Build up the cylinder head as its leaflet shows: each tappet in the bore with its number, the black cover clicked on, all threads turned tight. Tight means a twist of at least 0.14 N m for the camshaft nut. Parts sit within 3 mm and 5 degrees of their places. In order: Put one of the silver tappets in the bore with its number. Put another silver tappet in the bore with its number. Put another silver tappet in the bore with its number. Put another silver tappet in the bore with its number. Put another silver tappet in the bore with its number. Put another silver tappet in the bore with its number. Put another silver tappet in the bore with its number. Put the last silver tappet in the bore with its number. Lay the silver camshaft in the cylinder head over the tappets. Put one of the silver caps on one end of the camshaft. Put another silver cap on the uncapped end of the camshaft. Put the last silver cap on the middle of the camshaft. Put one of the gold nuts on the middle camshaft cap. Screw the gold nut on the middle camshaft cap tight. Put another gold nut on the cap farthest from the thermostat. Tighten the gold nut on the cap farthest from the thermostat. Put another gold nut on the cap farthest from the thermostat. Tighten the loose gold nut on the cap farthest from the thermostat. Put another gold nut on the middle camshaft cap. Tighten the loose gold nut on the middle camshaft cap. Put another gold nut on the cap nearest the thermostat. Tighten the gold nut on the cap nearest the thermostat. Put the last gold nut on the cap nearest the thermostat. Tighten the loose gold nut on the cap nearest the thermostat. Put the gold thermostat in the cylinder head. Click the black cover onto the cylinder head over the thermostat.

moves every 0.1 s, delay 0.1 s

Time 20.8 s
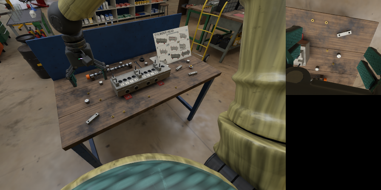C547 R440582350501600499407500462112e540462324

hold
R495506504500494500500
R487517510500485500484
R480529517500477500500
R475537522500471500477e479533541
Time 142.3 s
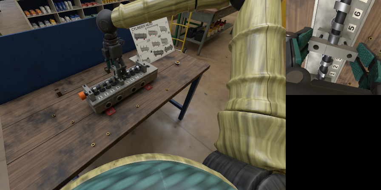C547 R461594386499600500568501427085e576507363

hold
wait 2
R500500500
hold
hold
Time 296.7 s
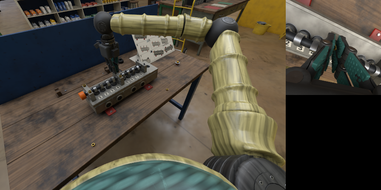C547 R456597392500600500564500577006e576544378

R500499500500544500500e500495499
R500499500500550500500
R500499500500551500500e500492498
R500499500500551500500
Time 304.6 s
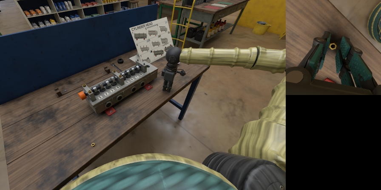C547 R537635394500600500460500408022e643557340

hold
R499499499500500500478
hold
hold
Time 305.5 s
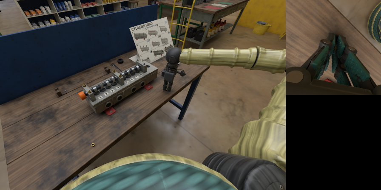C547 R537635393500600500460500408006e643557340

R494467502500490499500e496493503
R488462504500480500500
R484464507500472500500
R481468509500468499500
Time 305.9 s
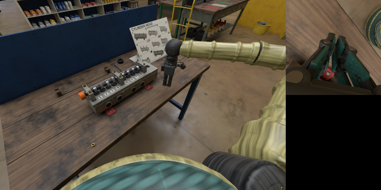C547 R534622395500600500475500403006e642554341

R480472509500467499500
R480475508500467500500e484489513
R481477508501467500500e485492512
R481480508501466500500
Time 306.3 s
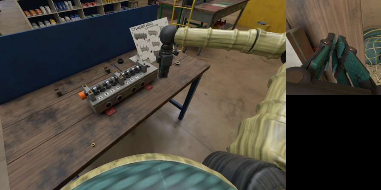C547 R526610399500600500525500403006e635547346

R480481509500466500500
R480481509500466500500
R480481508500466500500e482491512
R480482508501467500500e483494512
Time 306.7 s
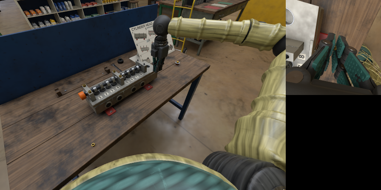C547 R517600403500600500574500433006e625541353

R480484509501467500500e483493511
R480483509500466500500e482493511
R481484508500466500500e481494511
R481486508501466500500e482494510
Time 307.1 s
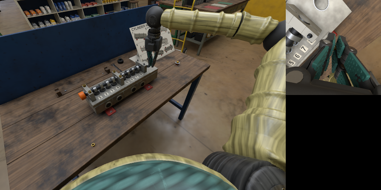C547 R508593407500600500598500478006e617538358

R480489508501466500500e481496511
R481493508500468500500e481497511
R486505506500477500500e487501508
R492514503501486500500e495506505
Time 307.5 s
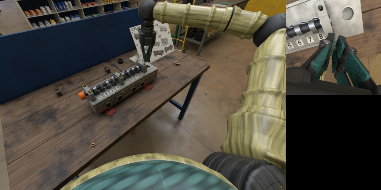C547 R501589410500600500598500522006e611536361

R497512501501493500500
hold
hold
hold
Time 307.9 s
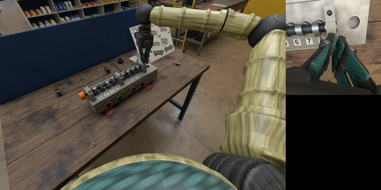C547 R499593411500600500594500535006e610538363

hold
hold
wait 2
R500501499
R499502499
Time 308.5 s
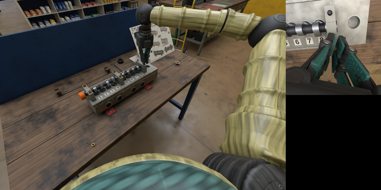C547 R499593411500600500594500535006e610538363

R499503499
R499503499
R499503499
R499503500
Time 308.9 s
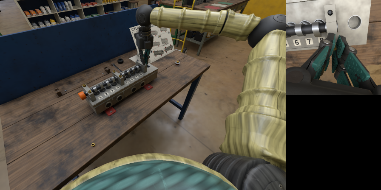C547 R499594411500600500594500535006e610538363

R500503500
R500503500
R500502499
hold
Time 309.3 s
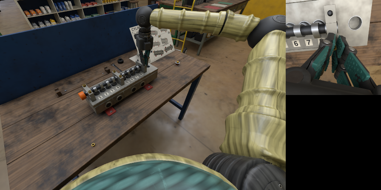C547 R499596411500600500594500535006e610539363

hold
R500501499499522500500
R500501499499543500500e499496499
R500501499500550500500
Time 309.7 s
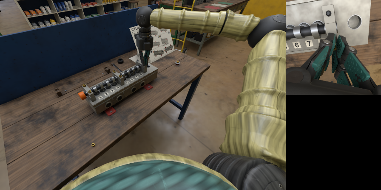C547 R499596411500600500598500522006e610538363

R500501499499551500500e499495499
R500501499499551501500
R500501499500551501500e500494498
R500501499500552500500
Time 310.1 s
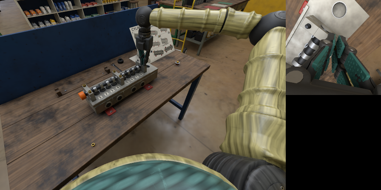C547 R499596411500600500586500449006e609535362

R500501499499552500500e500494498
R500501499499551501500
R500501499500551501500e500494498
R500501499500551501500
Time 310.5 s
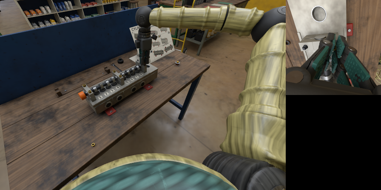C547 R499596411500600500526500403006e609532361

R500501499500551501500e499493498
R500501499500551501500
R500500499499551501500e498492497
R500500499499551501500
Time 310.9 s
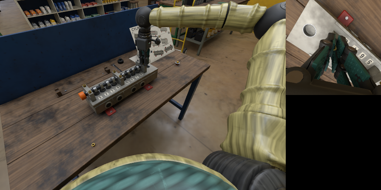C547 R499596411500600500451500413006e608528360

R500500499500551501500e499492497
R500500499500551500500
R500500499500551501500e498491497
R500500499500551501500
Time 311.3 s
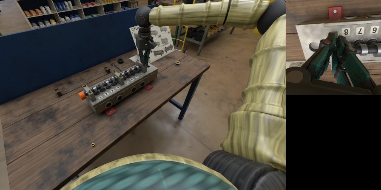C547 R499596411500600500402500481006e606523359

R500500499499551501500e498491497
R500500499499550501500
R500500499500551501500e497490496
R500500499500551500500
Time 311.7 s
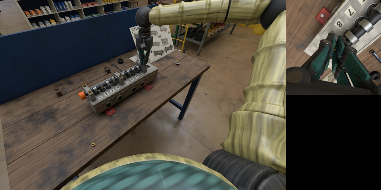C547 R499596411500600500412500547006e605519357

R500500499499552500500e496488496
R500500499500552501500
R500500499500541501500e497490496
R500500499500527500518
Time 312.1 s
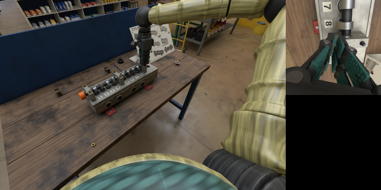C547 R499596411500600500470500595006e603513356

R500500499500513500500
hold
R500499500500501501500
R499499500500499500500
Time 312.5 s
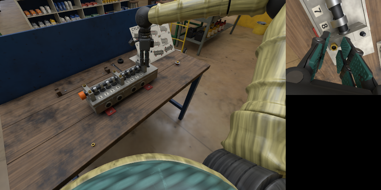C547 R499596411500600500496500600024e602511355

R499499499500482500500e503507503
R499499499500461500500
R500500500500450500500e506515505
R500500500500448499500e505516506
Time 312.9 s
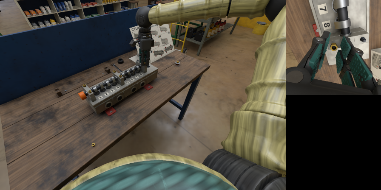C547 R499596411500600500468500595024e604514356

R500500500500447499500
R499500499500447500500e504513504
R499500499500448500500
R500500500501448499500e504513504
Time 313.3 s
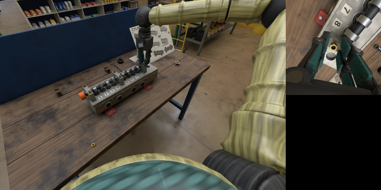C547 R499596411500600500410500543024e606520358

R500499500501448499500
R500500499500448499500e503512504
R499499500500448500500
R499500500500447500500e503511503
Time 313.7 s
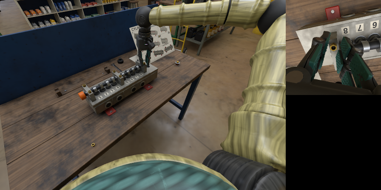C547 R499596411500600500406500466024e607525359

R500500500500447499500
R500500499500448499500e502510503
R499500499500448500500
R499500500500448500500e501509503
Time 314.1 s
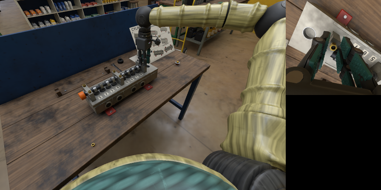C547 R499596411500600500459500409024e608529361

R499500500501449499500
R499500499501449500500e502509502
R500499499500450500500
R501499500500450499500e501510503
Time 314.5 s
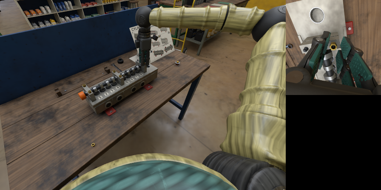C547 R498596411500600500535500406024e609532361

R500499500500450499500
R499500499500450500500
R499500499500450500500e501507502
R499500499501450500500
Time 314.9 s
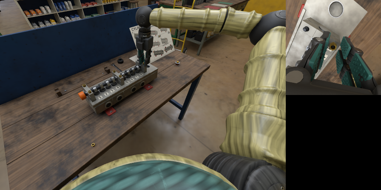C547 R499596411500600500590500456024e609535362

R499500500501450500500e501508502
R500500500500450499500
R500499500500453499500e500507502
R499499499500469500500
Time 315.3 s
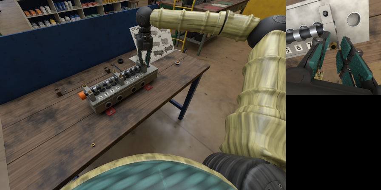C547 R499596411500600500592500539024e610539363

hold
hold
hold
R500500500500500500476
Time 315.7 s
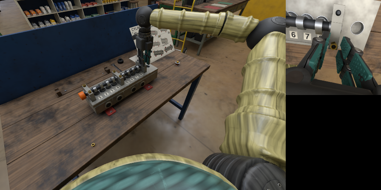C547 R499596411500600500583500555024e610540363

R500500500
hold
hold
R500499499500510500500
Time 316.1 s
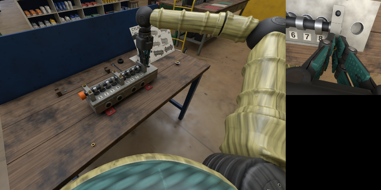C547 R499596411500600500583500555007e610540363

R500499499500530500500
R500499499500545500500e498494499
R500499499500550500500
R500499499500551500500e498494499
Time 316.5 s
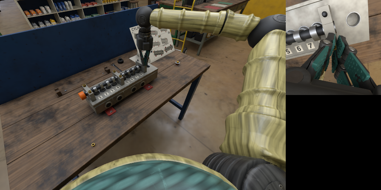C547 R499596411500600500600500500006e610537363

R500499499500552500500
R500499499500552500500e499494499
R500499499500552500500
R500499499499551501500
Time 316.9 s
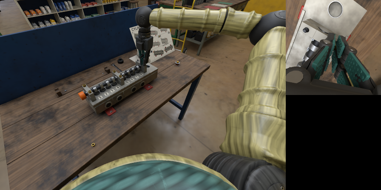C547 R499596411500600500571500430006e609535362

R500499499500551501500e499494498
R500499499500551500500
R500499499500551501500e499493498
R500500499500552501500
